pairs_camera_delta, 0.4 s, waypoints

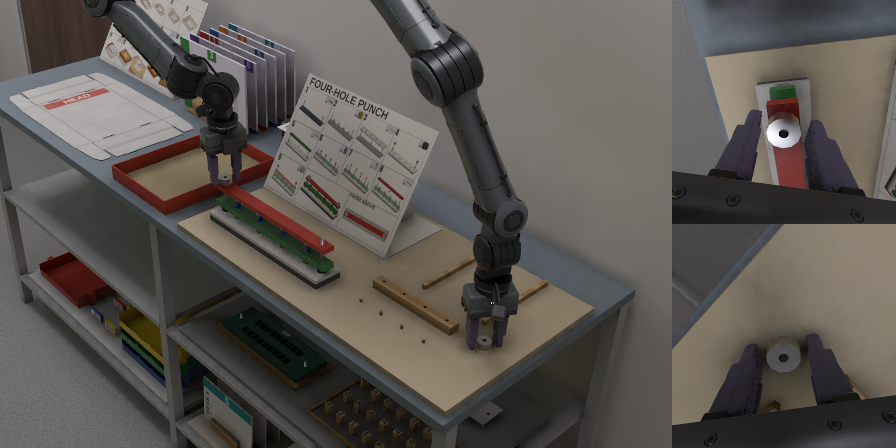R 285 222 1760, -2 85 53, -98 7 -16, 43. L -252 -108 2086, -2 85 53, 90 -22 38, 42. Base. Camera 1145, 2 -85 -53

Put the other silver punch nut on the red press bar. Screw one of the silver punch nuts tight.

R: position x=+1 y=+0 z=-1 rotation rx=+0.0 ry=+0.1 rz=-0.2 grip=-37 | L: position x=+0 y=+0 z=+0 grip=-40 | base forward=+0 left=+0 turn_left=+0.0
